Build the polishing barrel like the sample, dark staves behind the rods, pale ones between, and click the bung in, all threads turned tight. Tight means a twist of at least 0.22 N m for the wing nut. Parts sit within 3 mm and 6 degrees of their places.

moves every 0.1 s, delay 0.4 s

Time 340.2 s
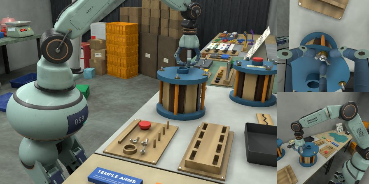C519 R558582574500600500592500461035t500474632i522513633m478513632e484485544

R500500500500445500500
R500500500500446501500
R500500500500445501500
R500500500501445500500
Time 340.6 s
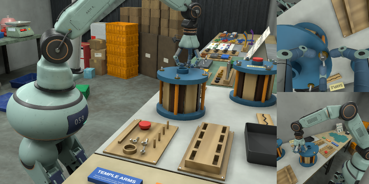C519 R558582574500600500595500530035t500474632i522513633m478513632e484485544

R500500500501444500500t500509500i495498500m504497500
R500500500500445500500t500510500i499500500
R500500500500455500500t500503500m504497500
R500500500500474500500t500502500i501500499m504498500
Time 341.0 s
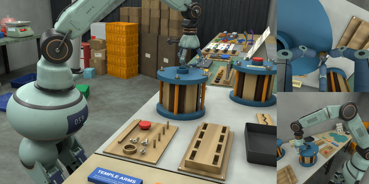C519 R558582574500600500534500594035t500474632i522513633m478513633e485485544

Rt500502500m504498500
R500500500t500499499i498498499m501499499
Rt500501498i494496497m504498497
Rt500503497i490494495m507496495
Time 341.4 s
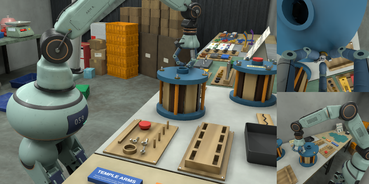C519 R558582574500600500463500593027t500482633i521513633m482510633e485485544

R500500500500510500500t500507496i489494494m509495494
R500500500500532500500t500505498i493496497m506497497
R500500500500551500500t500503499i496499499m504497498
R501500500499559500500t500502500i495501499m505496498
